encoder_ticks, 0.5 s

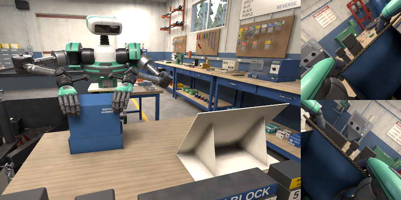R joints 84 54 -91 110 33 -42 63, 577 -110 990, 32 15 -94, 89 30 35, 50, tips 15 15 124, 21 80 126, 4 79 125, -12 80 122, -28 82 109. L joints 50 40 -50 109 28 -57 40, 575 71 995, 32 -16 -93, -88 31 -35, 51, tips 15 -14 124, 22 -80 125, 4 -79 126, -13 -81 121, -27 -82 110. Torso joints 294. Base. Camera 1296 75 1252, -94 19 -29, 20 98 0
3000,2663,1016,3302,2427,1565,2761,50,15,15,124,21,80,126,4,79,125,-12,80,122,-28,82,109,2615,2498,1474,3294,2370,1394,2500,51,15,-14,124,22,-80,125,4,-79,126,-13,-81,121,-27,-82,110,294,0,0,2048

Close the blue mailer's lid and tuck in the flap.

2914,2741,1023,3379,2239,1687,2786,48,15,17,124,21,78,126,4,79,125,-13,80,121,-28,82,109,2518,2558,1457,3377,2258,1529,2500,47,17,-16,125,20,-79,126,4,-79,126,-13,-80,121,-27,-82,110,294,0,0,2048
